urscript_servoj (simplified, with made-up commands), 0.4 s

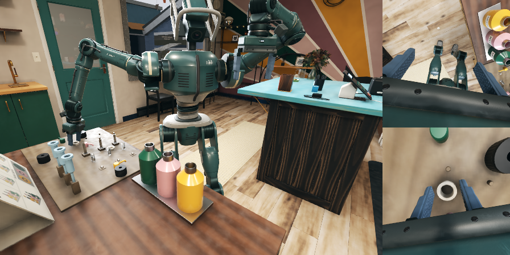R joints 50 125 -125 100 89 -19 -91, -40 -648 832, -8 -20 -98, -92 39 -1, 48. L joints 130 30 -102 91 -56 98 -119, 427 116 1232, 0 0 -100, 0 -100 0, 110. Torso joints 436. Base. Camera 1012 -240 1307, -90 22 -38, 23 97 2
right: servoj([0.8794, 2.1821, -2.1776, 1.7451, 1.5577, -0.3364, -1.5820])
right: rq_move(144)
left: servoj([2.2636, 0.5161, -1.7726, 1.5909, -0.9720, 1.7140, -2.0837])
left: rq_move(0)
set_torso([0.436])
set_base([0.000, 0.000, 0.0000])

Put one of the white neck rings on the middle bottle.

right: servoj([0.8795, 2.1812, -2.1782, 1.7448, 1.5575, -0.3359, -1.5818])
right: rq_move(251)
set_base([0.000, 0.000, 0.0004])
